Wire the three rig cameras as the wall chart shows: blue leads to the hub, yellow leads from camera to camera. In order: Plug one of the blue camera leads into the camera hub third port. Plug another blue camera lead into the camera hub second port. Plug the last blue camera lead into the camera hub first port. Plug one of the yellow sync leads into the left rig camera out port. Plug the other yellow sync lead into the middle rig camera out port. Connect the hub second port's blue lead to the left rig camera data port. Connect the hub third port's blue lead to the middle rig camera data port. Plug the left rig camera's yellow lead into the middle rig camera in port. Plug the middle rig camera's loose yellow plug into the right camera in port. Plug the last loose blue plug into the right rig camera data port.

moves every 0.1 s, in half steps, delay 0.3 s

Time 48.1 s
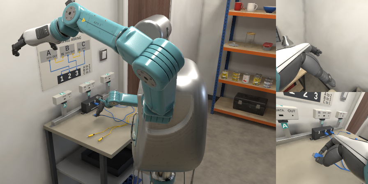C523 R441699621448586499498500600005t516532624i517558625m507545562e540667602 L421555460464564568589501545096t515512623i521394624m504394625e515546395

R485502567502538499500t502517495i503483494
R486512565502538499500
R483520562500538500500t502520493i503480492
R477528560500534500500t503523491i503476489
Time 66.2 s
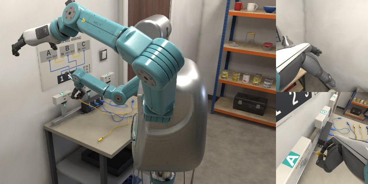C523 R404682631447585496553537576000t518535606i520555608m506545562e482653591 L421555460464564568589501545096t515512623i521394624m504394625e515546395

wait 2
R491498502499498502500
R484496504499496502500
R486498506
R490500506
R492500506
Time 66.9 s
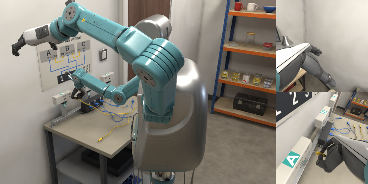C523 R403682631447585495552537577000t518535606i520555608m506545562e481653591 L421555460464564568589501545096t515512623i521394624m504394625e515546395

R493498504
R495500503
R495500503
hold
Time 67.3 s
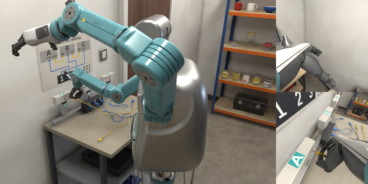C523 R401681633447584494551537577000t518535606i520555608m506545562e479651592 L421555460464564568589501545096t515512623i521394624m504394625e515546395

hold
Rt502507496i501492495
Rt502509496i501491494
Rt502510495i501490493
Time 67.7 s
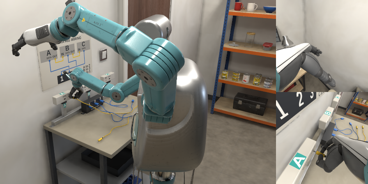C523 R400681633447585494551537577000t519535606i520555608m506545562e479650592 L421555460464564568589501545096t515512623i521394624m504394625e515546395

R498500501t502515492i502485490
R495500505498504499500t502511494i502489493
R490500506499506498500t502508496i502492495
R488498507499508498500t502510495i502490494
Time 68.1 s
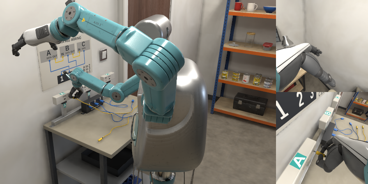C523 R400681633447584494551537577000t519535606i519555608m506545562e479650592 L421555460464564568589501545096t515512623i521394624m504394625e515546395

R488500507499508498500t503512494i503488493
R488500507499508498500t503514492i503486491
R487498509499508498500t504516491i504485490
R485498508497510497500t504517490i504484489
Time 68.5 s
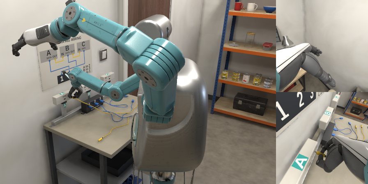C523 R399681634448585495554537575000t518535606i519555608m506545562e476647592 L421555460464564568589501545096t515512623i521394624m504394625e515546395

R487498509
R489500509501496502500
R489500509
R487500509500500500500
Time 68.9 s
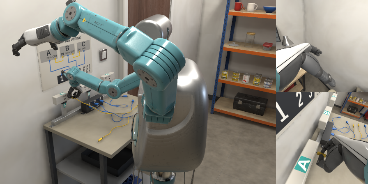C523 R397681634449586497560537571000t517536606i519556608m506545562e473643592 L421555460464564568589501545096t515512623i521394624m504394625e515546395

R487498509499504498500
R492498506
hold
hold
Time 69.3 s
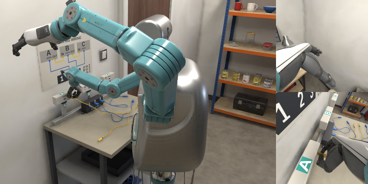C523 R396681635449586497559538572000t517536606i519556608m506545562e473643592 L421555460464564568589501545096t515512623i521394624m504394625e515546395

R497500503501498502500
R499500502503494503500
R504500499501492502500
R505500497501492502500
